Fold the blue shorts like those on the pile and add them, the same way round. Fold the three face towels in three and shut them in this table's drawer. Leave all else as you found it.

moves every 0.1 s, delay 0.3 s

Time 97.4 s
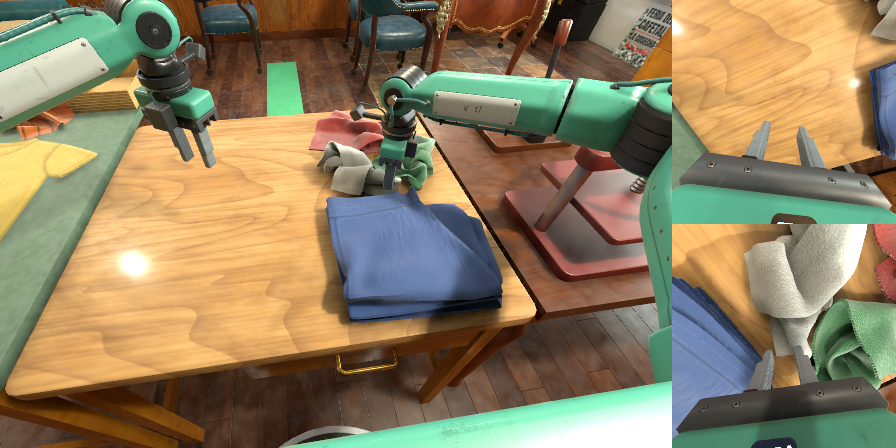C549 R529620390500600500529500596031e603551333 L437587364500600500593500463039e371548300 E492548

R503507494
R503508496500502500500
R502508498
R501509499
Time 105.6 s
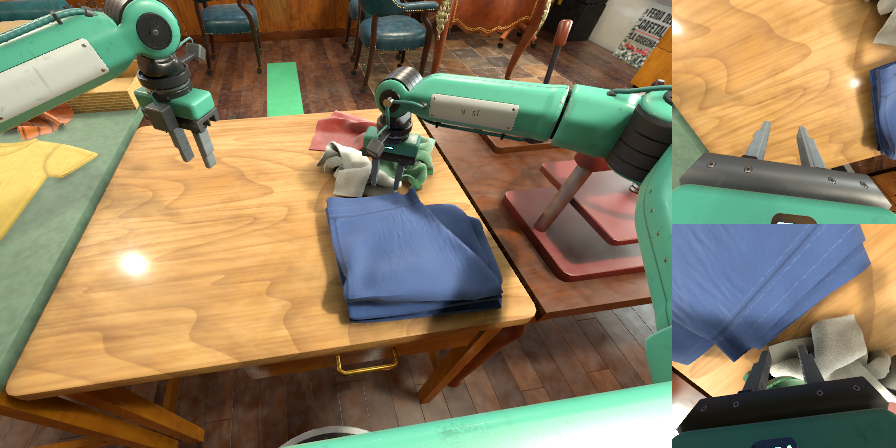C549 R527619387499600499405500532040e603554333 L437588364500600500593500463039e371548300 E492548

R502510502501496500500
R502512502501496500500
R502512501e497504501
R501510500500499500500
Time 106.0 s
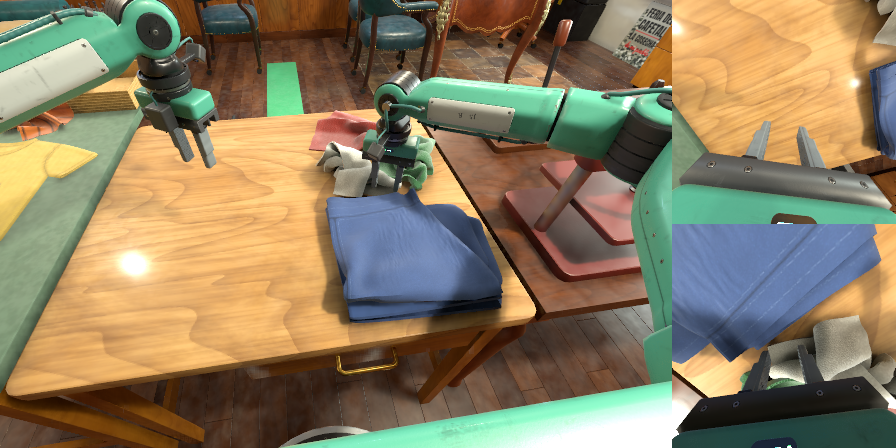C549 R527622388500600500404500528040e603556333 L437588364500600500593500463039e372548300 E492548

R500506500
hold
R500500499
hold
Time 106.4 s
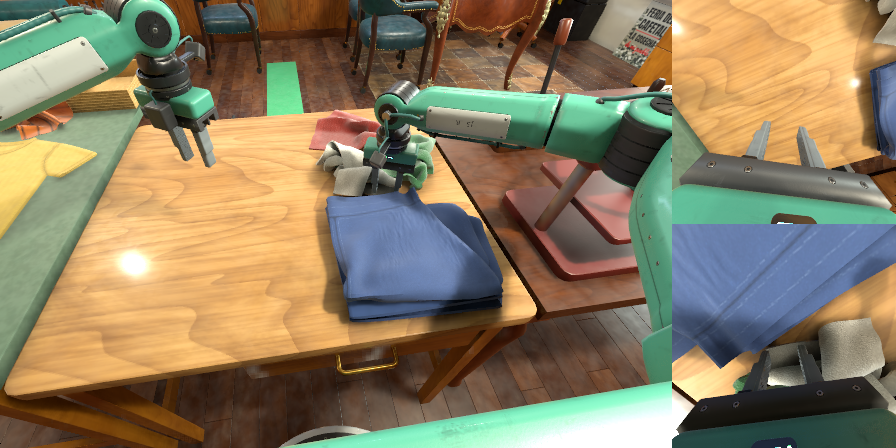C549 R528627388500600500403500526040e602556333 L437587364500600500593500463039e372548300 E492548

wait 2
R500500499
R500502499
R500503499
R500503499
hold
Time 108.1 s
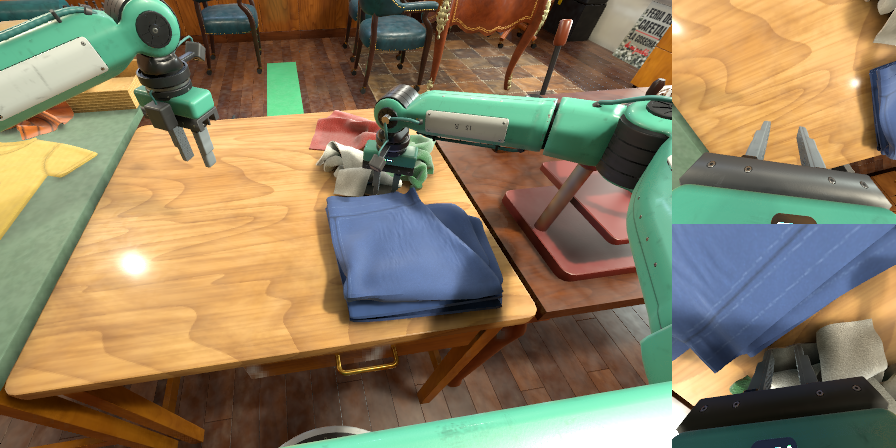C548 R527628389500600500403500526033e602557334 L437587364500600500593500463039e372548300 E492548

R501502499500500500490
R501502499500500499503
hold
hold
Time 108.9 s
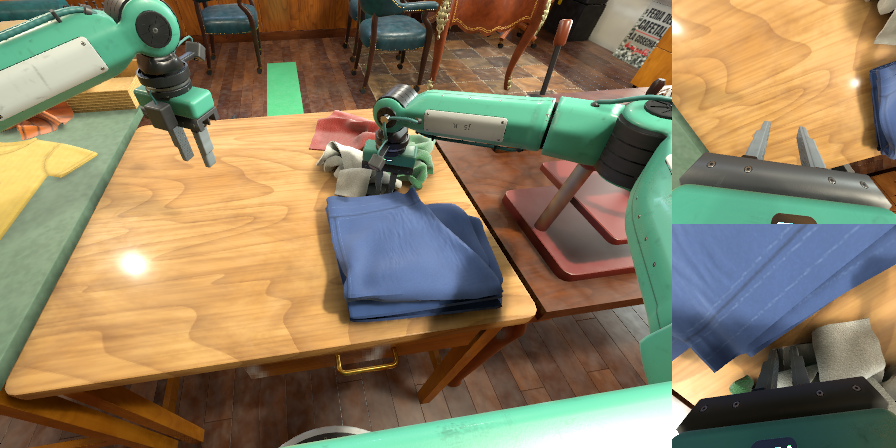C548 R527628389500600500403500526026e602557334 L437587364500600500593500463039e372548300 E492548

hold
R501502499500501500504
R501502499500501500495
R501503499500500500490
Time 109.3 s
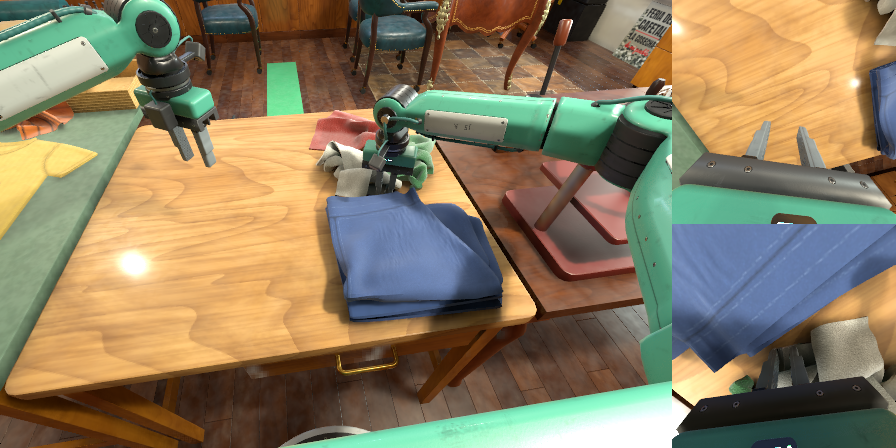C548 R527628389500600500403500526020e602557334 L437587364500600500593500463039e372548300 E492548

hold
hold
R501502499500500499497
R501502499500500499497
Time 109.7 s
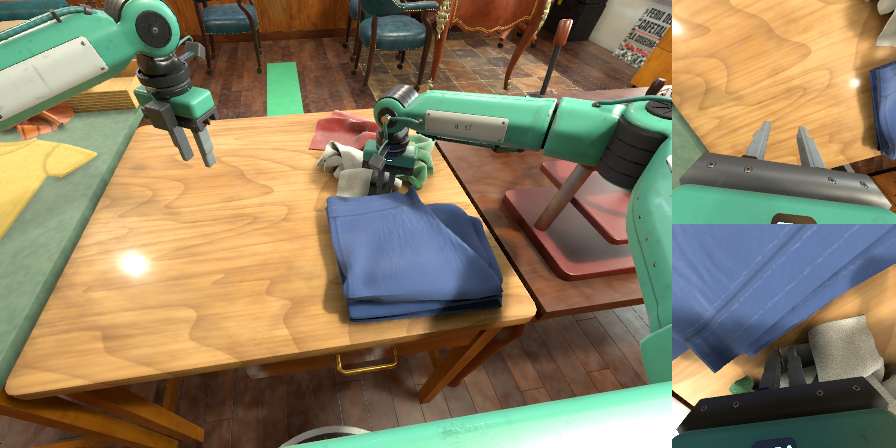C548 R527628389500600500403500526011e602557334 L437587364500600500593500463039e372548300 E492548

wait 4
R502503498
hold
hold
R501503499
hold
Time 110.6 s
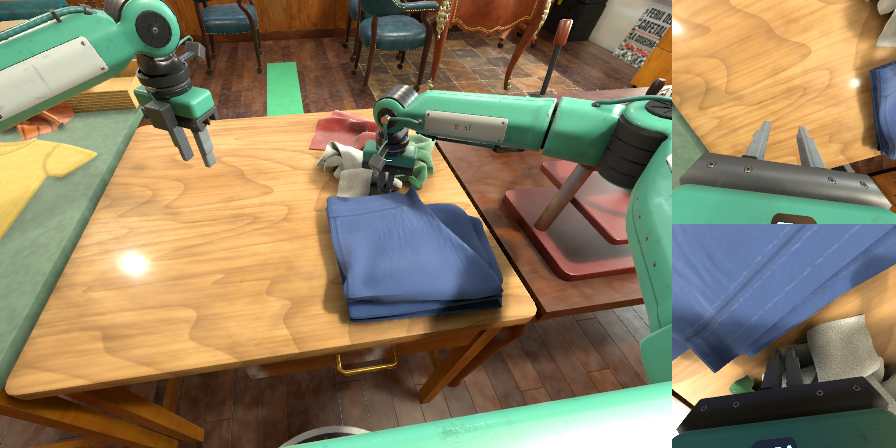C548 R527628389500600500403500526007e602557334 L437587364500600500593500463039e372548300 E492548

hold
R501502499
hold
hold
R501503499
hold
R501502499499500500495
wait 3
R501503499
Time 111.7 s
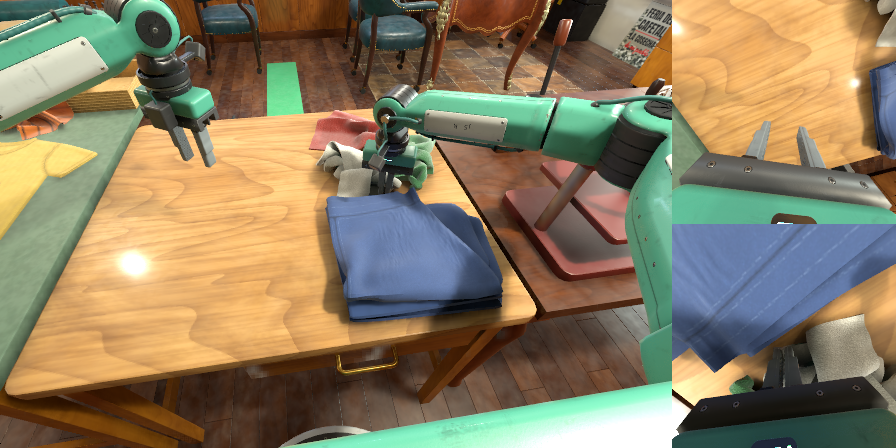C548 R527628389500600500403500526004e602557334 L437587364500600500593500463039e372548300 E492548

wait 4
R501495499 L494498496
R500487500 L487497492
R498475501501500500500 L482497488
R495465502 L481496487
R494461503 L483496487
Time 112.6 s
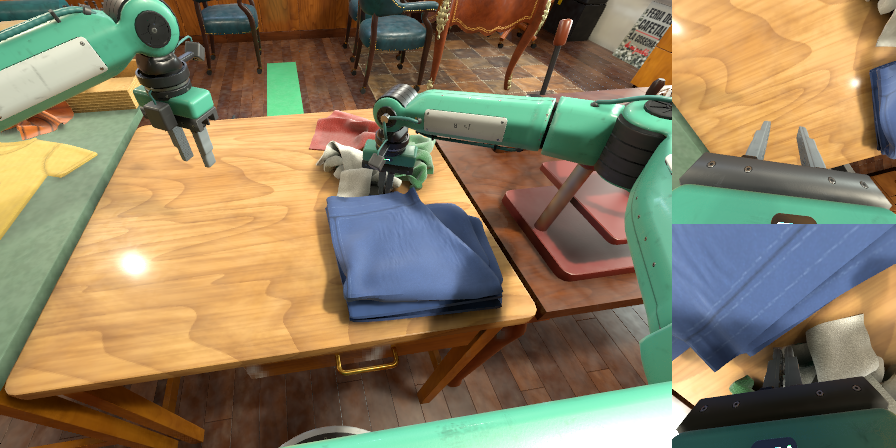C549 R527625389500600499403501526004e601556333 L434587362500600500593500463039e369548298 E492548

R493461504 L485497489
R492463505 L487498491
R490464505 L489498492
R488463505 L490498492
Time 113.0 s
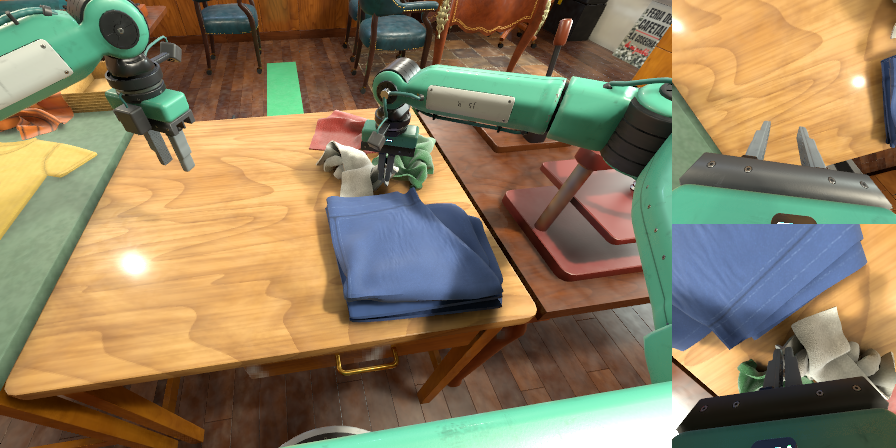C549 R525610390500600500403500526004e600550334 L427586357500600500593500463039e363549292 E492548

R487463505e483483504 L491498493
R487464504e481480504 L491498493
R487464503e482483503 L492498493
R487464502e481484503 L493498493
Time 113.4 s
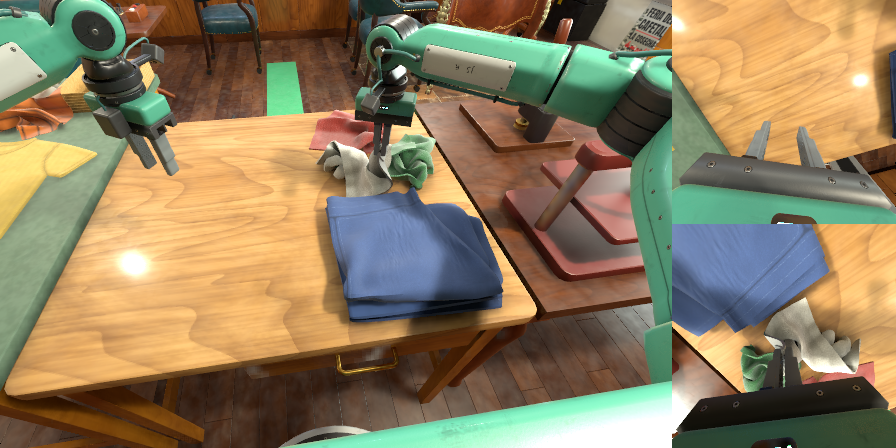C549 R521596392500600500403500526004e594543335 L423585355500600500593500463039e360549288 E492548

R487464500501500500500e484485501 L493498493
R487464498503500501500 L493498493
R486464498506499501500 L493498493
R487464497507499501500 L494497493
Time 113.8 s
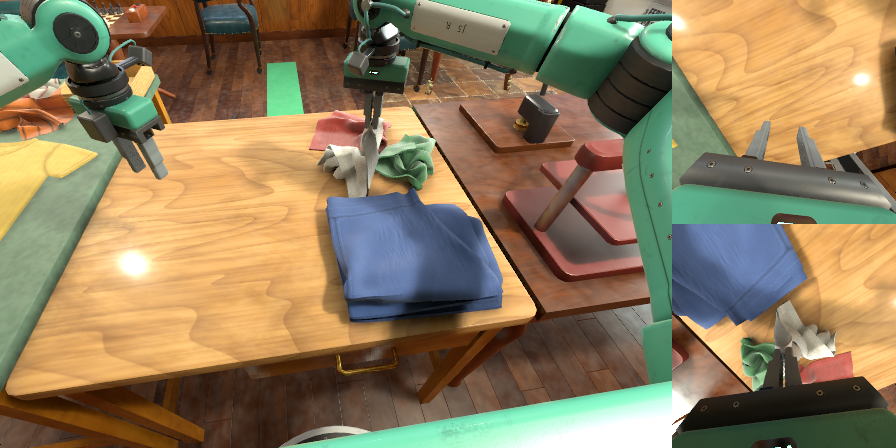C549 R514580394501600500403500526004e588535336 L419585352500600500593500463039e358549285 E492548

R486464494507499501500 L494498493
R486464493507499501500 L495498494
R486465493507498501500 L495498494
R485466492507498501500 L495498494
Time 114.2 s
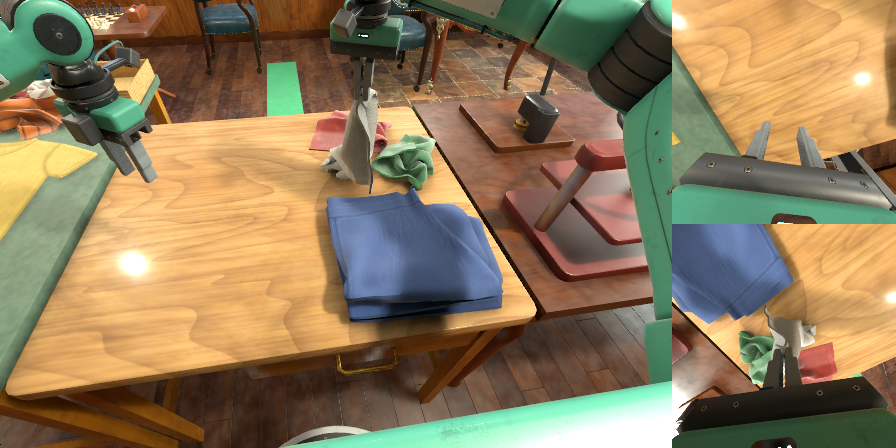C549 R509566393499600508403497524004e584527335 L416584350500600500593500463039e355550282 E492548

R483466491507499501500 L495498493
R481468490508499501500 L494498493
R480469488508498502500 L494497494
R478472486506499502500 L494497494e497498495
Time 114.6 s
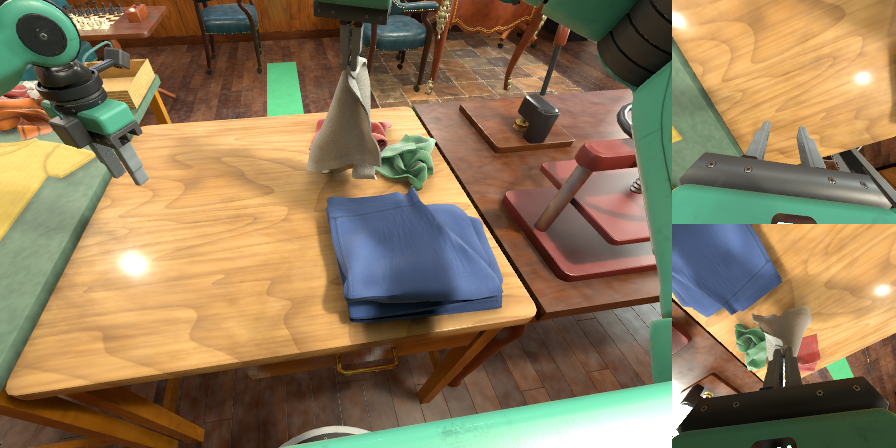C549 R501550389498598519403494522004e581520333 L413584347500600500593500463039e354550279 E492548

R478473485504500501500 L495497494e497498495
R476476483503500501500 L495498494e498498496
R475478481503499501500e480484494 L495498495
R475480480504499501500 L495497496
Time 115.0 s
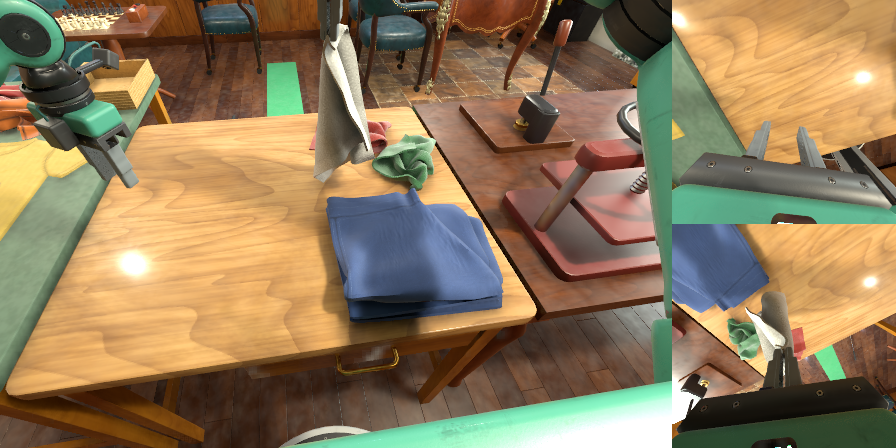C548 R492538384496596528402491520004e575513331 L410583345500600500593500463039e352549276 E492548

R475483479504500501500 L496497496
R480489482 L497497496
R486493487502500501500 L498498497
R493496493
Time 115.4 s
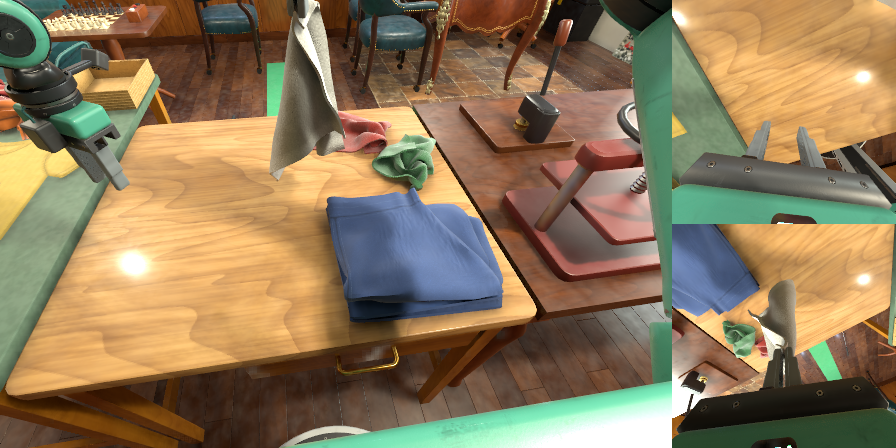C548 R480529376496594533402489519004e567506328 L408583343500600500593500463039e350549274 E492548

hold
hold
hold
hold
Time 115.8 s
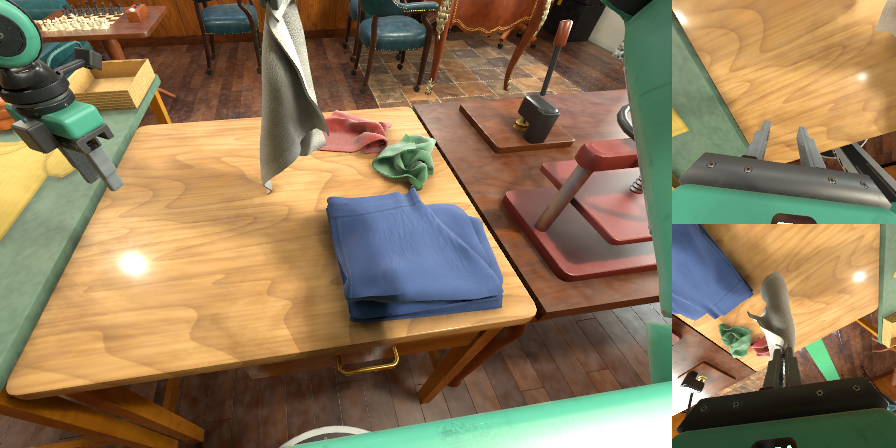C548 R476528372495594534403488519004e564505327 L407582343500600500593500463039e350549273 E492548

hold
R502499498
L502498499
R502499499500500500500
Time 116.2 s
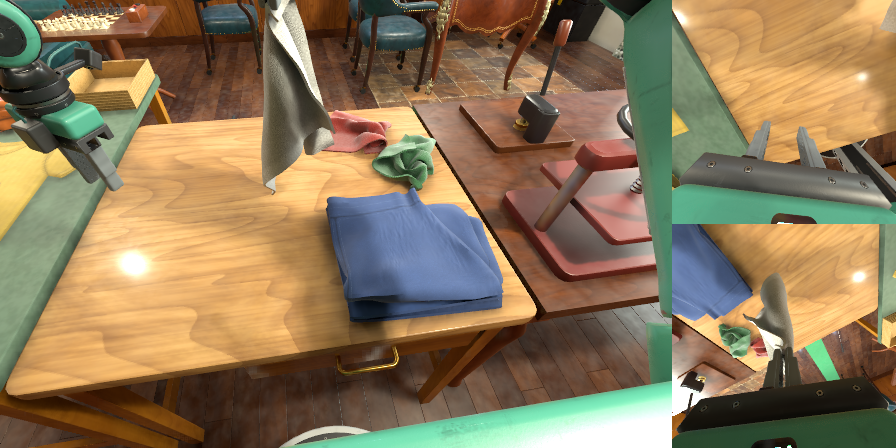C548 R476528372495594534403488519004e564505327 L407582343500600500593500463039e350549273 E492548

hold
hold
hold
hold
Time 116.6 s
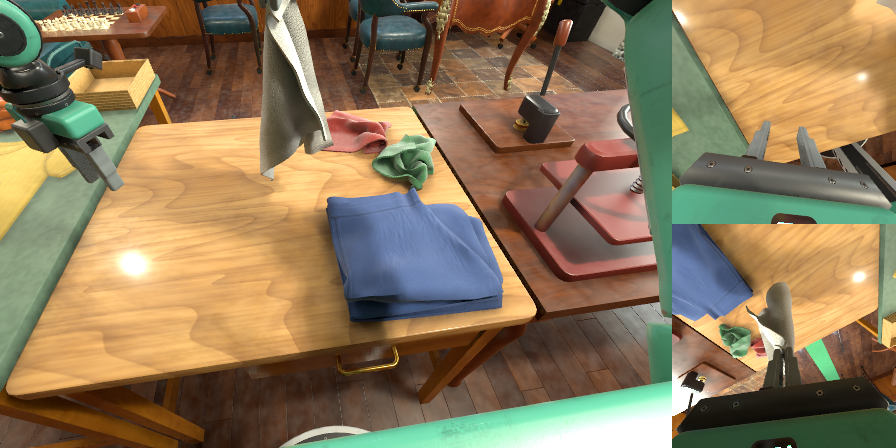C548 R476528372496594534403488519004e564505327 L407582343500600500593500463039e350549273 E492548

hold
hold
E501498
E508485
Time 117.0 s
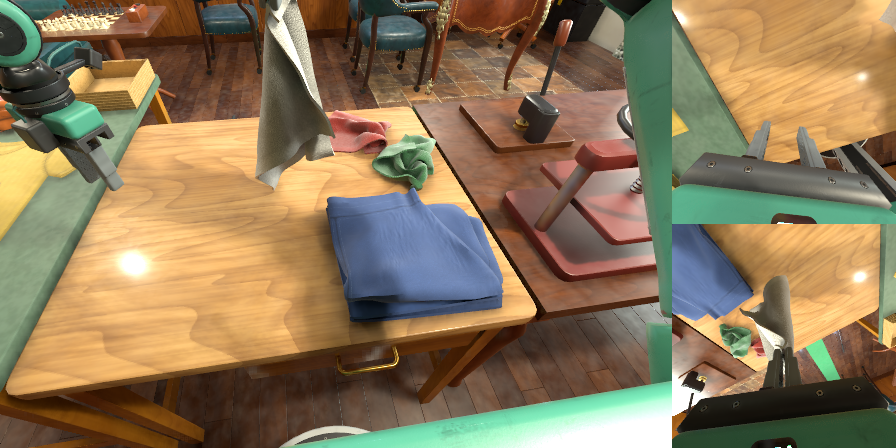C548 R476528372496594534403489519004e564505327 L407582343500600500593500463039e350549273 E492548

E519461
E529441
E531438
E522456
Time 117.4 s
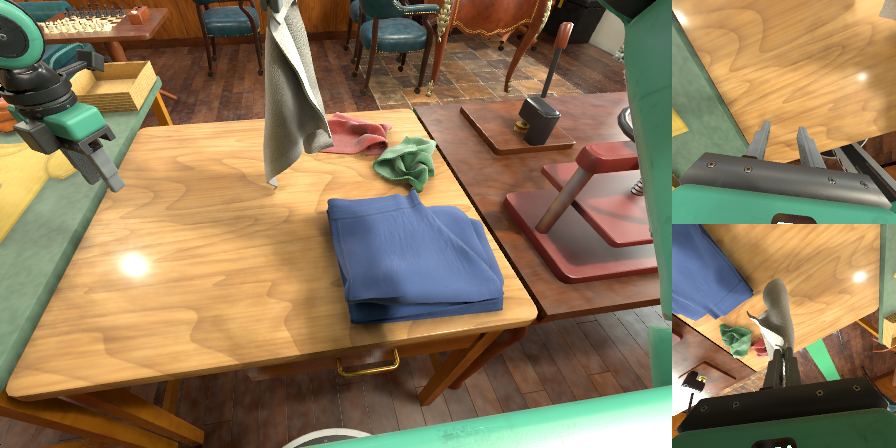C547 R479528372496594534403489521004e566505326 L409583344500600500592500461039e351549275 E493546

hold
hold
hold
hold
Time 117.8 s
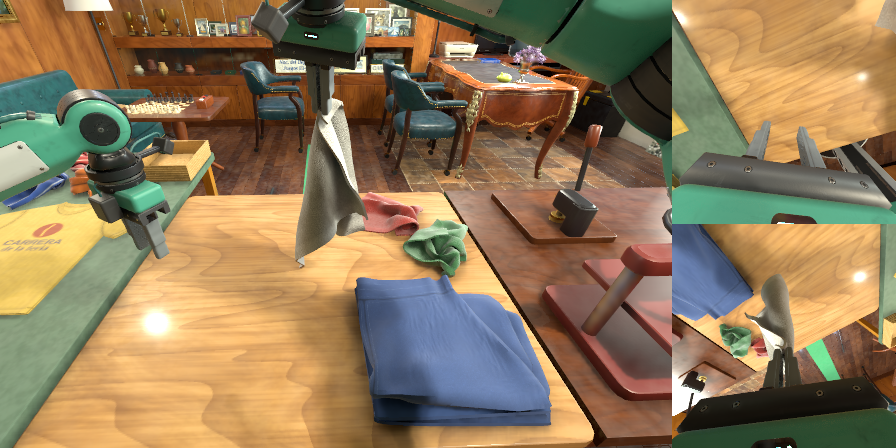C534 R495533372500594534406489532004e576510316 L423588351500600500587500451039e357554290 E499533

hold
hold
hold
hold
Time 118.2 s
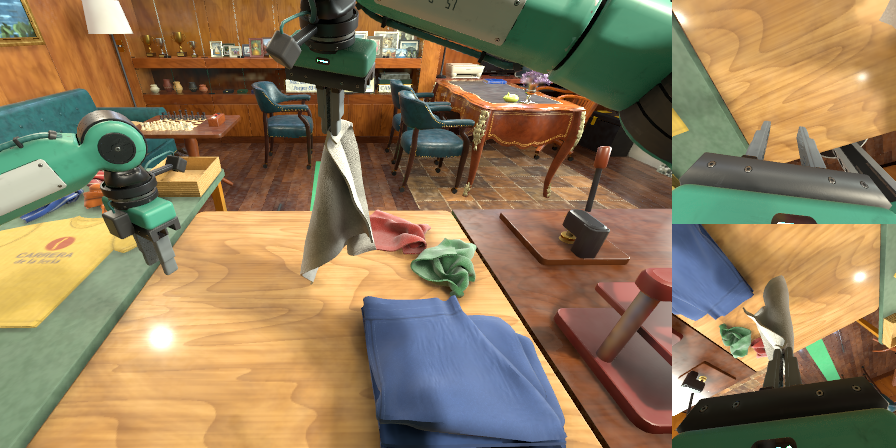C533 R496534372500594534406489532004e577511315 L424588352500600500587500450039e358555291 E500532

hold
hold
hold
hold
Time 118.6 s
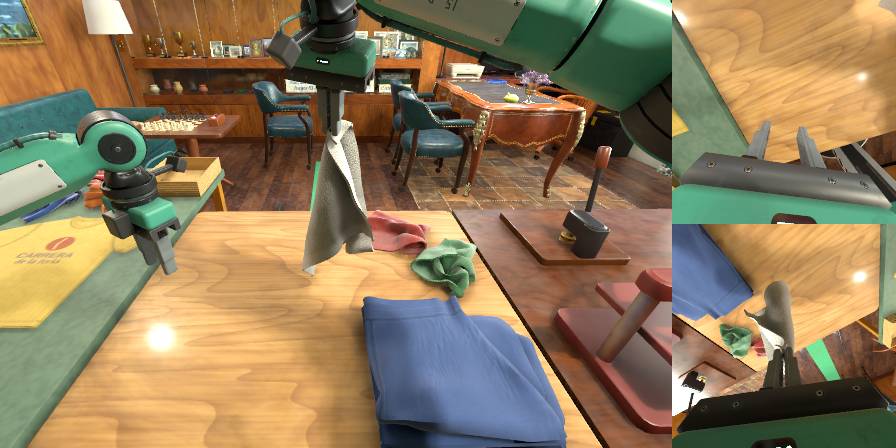C533 R496534372500594534406489532004e577511315 L424588352500600500587500450039e358555291 E500532

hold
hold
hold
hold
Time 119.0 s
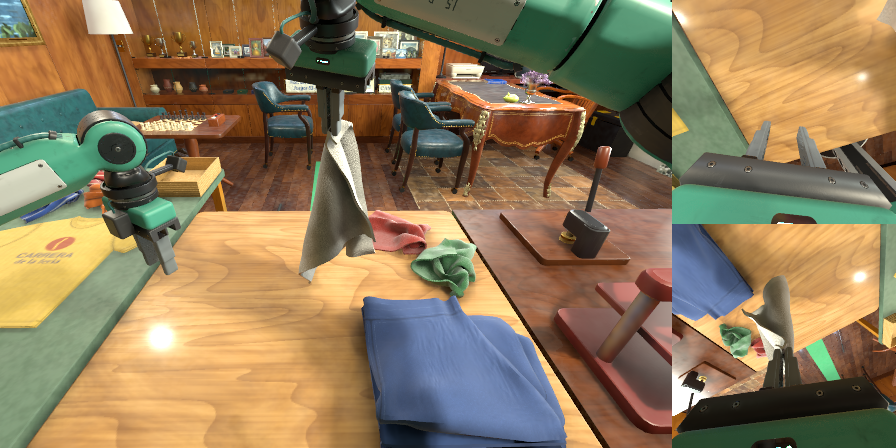C533 R496534372500594534406489532004e577511315 L424588352500600500587500450039e358555291 E500532

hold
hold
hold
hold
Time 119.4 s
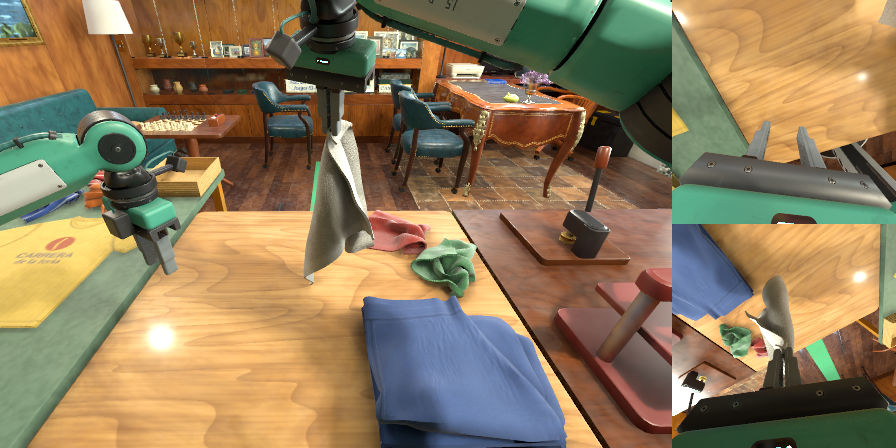C533 R496534372500594534406489532004e577511315 L424588352500600500587500450039e358555291 E500532

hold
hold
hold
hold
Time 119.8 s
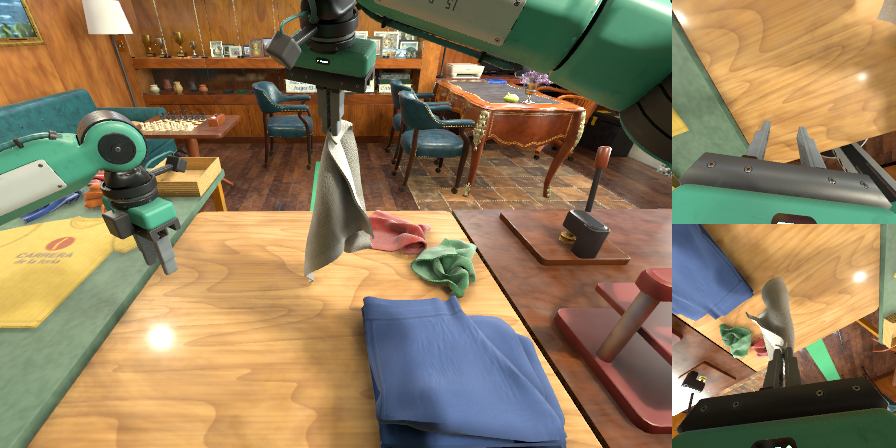C533 R496534372500594534406489532004e577511315 L424588352500600500587500450039e358555291 E500532

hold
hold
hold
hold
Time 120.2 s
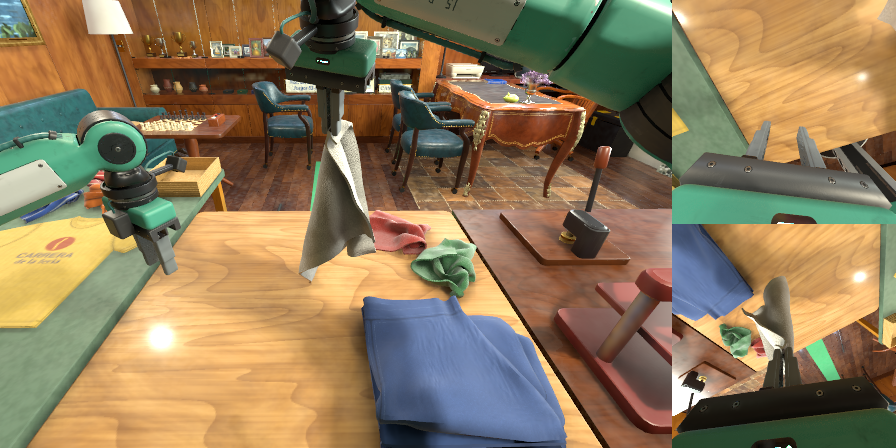C533 R496534372500594534406489532004e577511315 L424588352500600500587500450039e358555291 E500532

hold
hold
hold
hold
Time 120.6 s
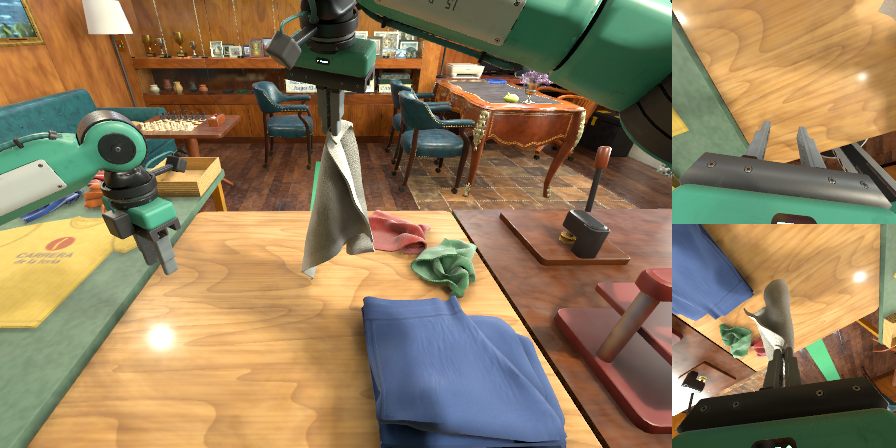C533 R496534372500594534406489532004e577511315 L424588352500600500587500450039e358555291 E500532

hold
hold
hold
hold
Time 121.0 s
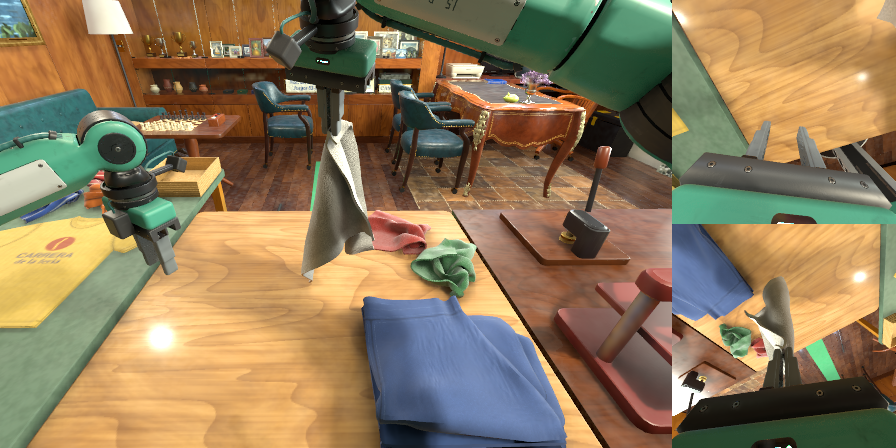C533 R496534372500594534406489532004e577511315 L424588352500600500587500450039e358555291 E500532

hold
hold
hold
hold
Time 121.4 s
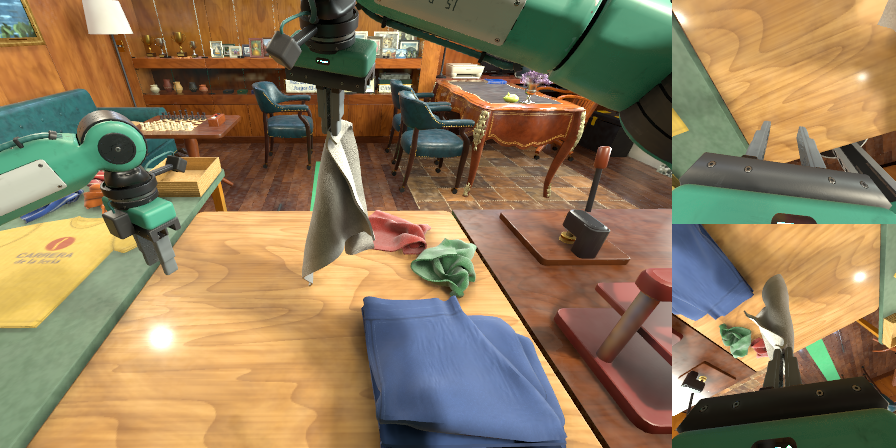C533 R496534372500594534406489532004e577511315 L424588352500600500587500450039e358555291 E500532

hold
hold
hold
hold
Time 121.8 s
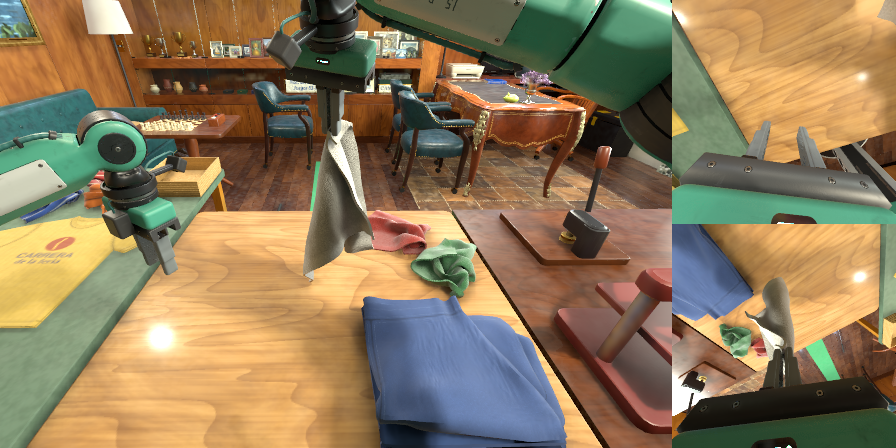C533 R496534372500594534406489532004e577511315 L424588352500600500587500450039e358555291 E500532

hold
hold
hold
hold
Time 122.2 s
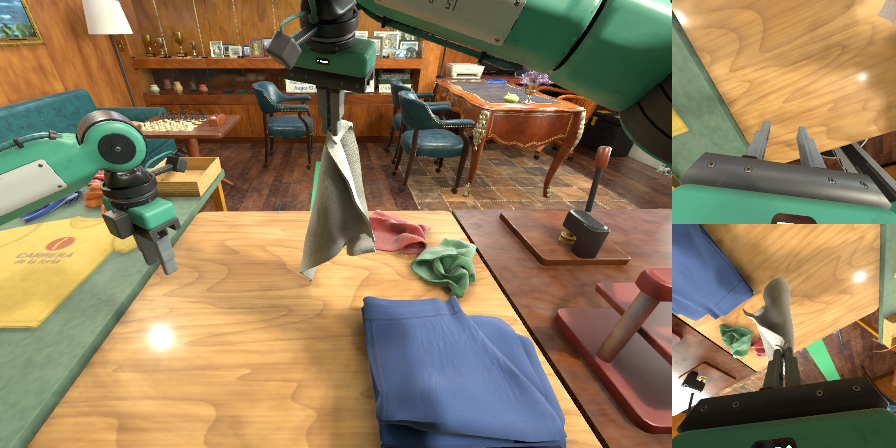C533 R496534372500594534406489532004e577511315 L424588352500600500587500450039e358555291 E500532

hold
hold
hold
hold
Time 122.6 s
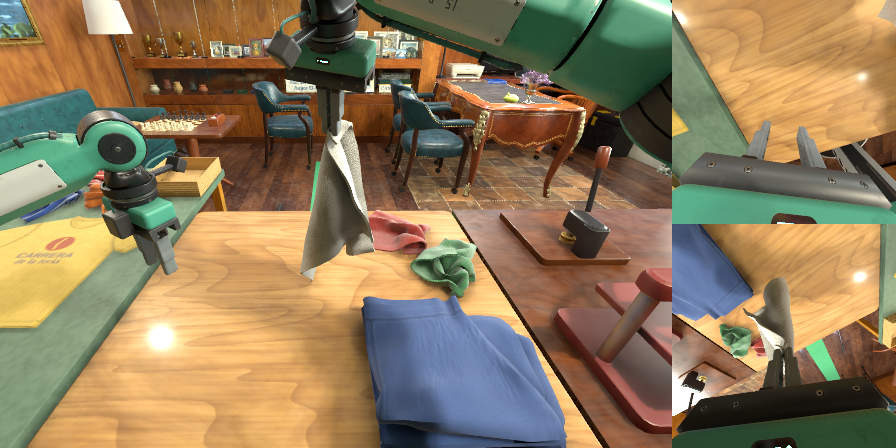C533 R496534372500594534406489532004e577511315 L424588352500600500587500450039e358555291 E500532

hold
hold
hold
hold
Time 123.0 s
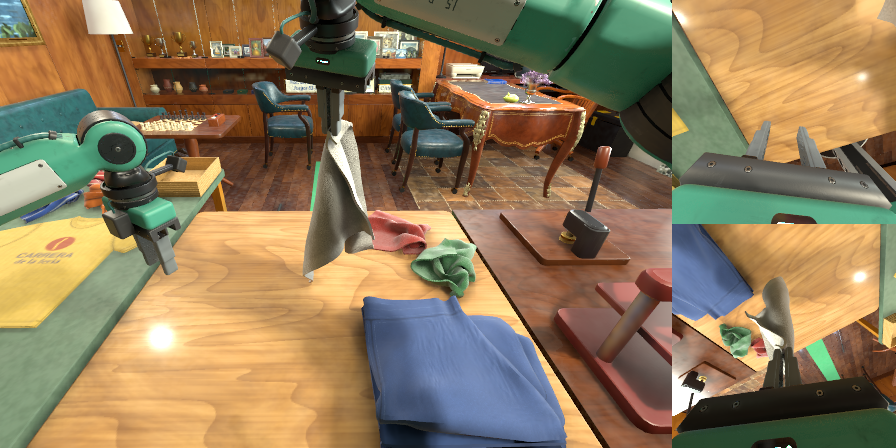C533 R496534372500594534406489532004e577511315 L424588352500600500587500450039e358555291 E500532

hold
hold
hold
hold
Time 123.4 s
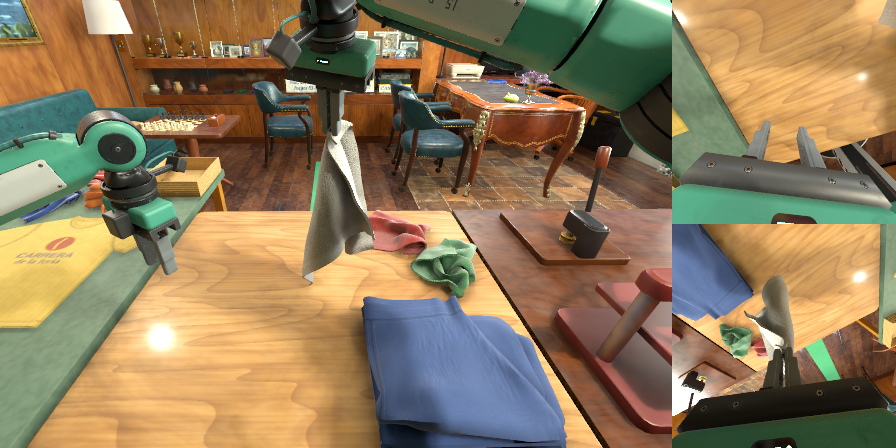C533 R496534372500594534406489532004e577511315 L424588352500600500587500450039e358555291 E500532

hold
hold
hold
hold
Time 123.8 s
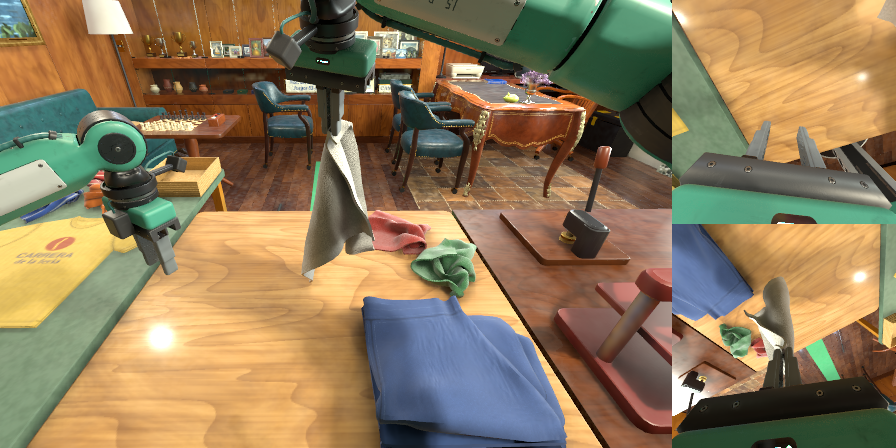C533 R496534372500594534406489532004e577511315 L424588352500600500587500450039e358555291 E500532

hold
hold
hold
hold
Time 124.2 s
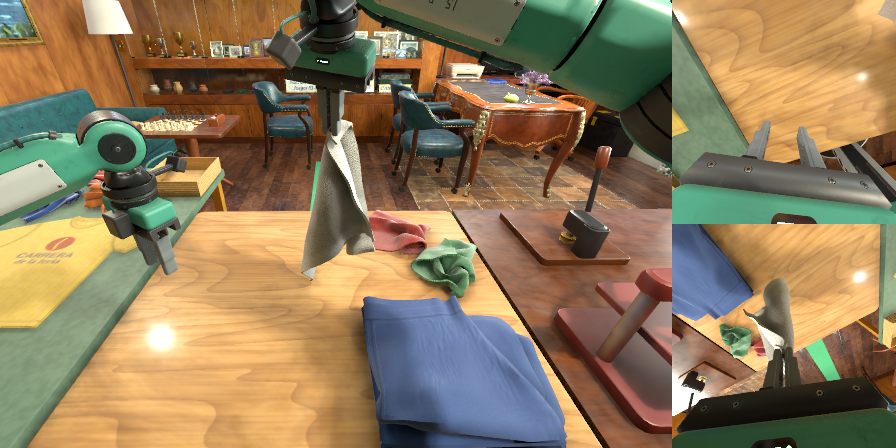C533 R496534372500594534406489532004e577511315 L424588352500600500587500450039e358555291 E500532

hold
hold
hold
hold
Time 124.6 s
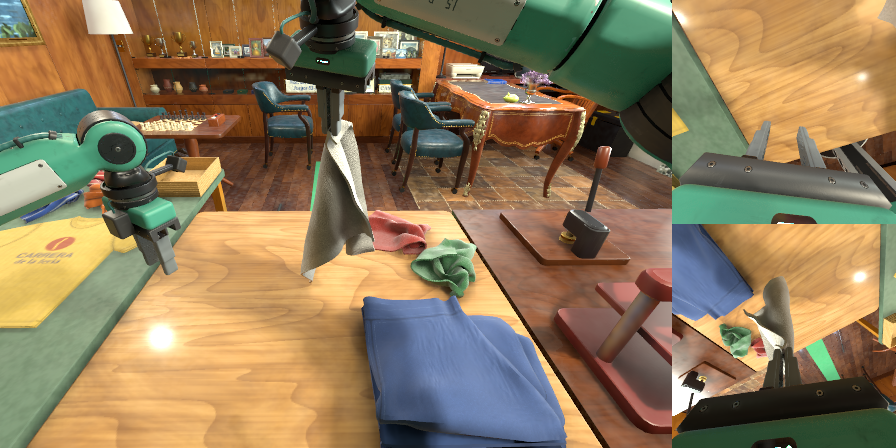C533 R496534372500594534406489532004e577511315 L424588352500600500587500450039e358555291 E500532

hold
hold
R502498499500503502500 L502499499500497499500
R502498499500508503500 L503499499499494498500
